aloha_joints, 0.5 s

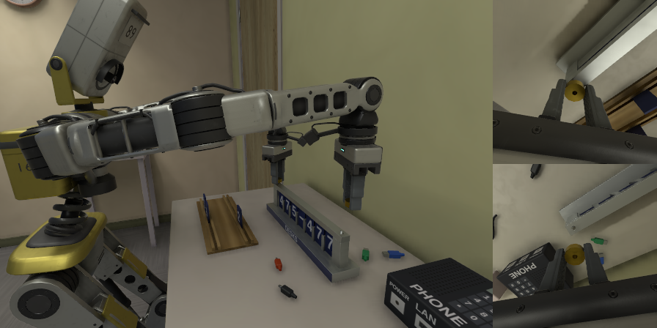R joints 101 30 -100 37 -81 95 -158, 600 -341 176, 0 0 -100, 27 96 0, 26. L joints 103 -8 -126 38 -52 79 163, 574 6 118, 0 0 -100, -81 -58 0, 26. Torso joints 357. Base. Camera 278 -754 392, 23 94 -26, 97 -25 -4
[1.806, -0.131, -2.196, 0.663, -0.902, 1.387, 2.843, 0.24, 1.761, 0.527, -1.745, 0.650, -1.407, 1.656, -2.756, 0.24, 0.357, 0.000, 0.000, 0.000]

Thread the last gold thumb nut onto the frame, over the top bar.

[1.798, -0.132, -2.199, 0.662, -0.905, 1.380, 2.843, 0.00, 1.733, 0.597, -1.743, 0.796, -1.416, 1.605, -2.844, 0.00, 0.361, 0.000, 0.000, 0.000]
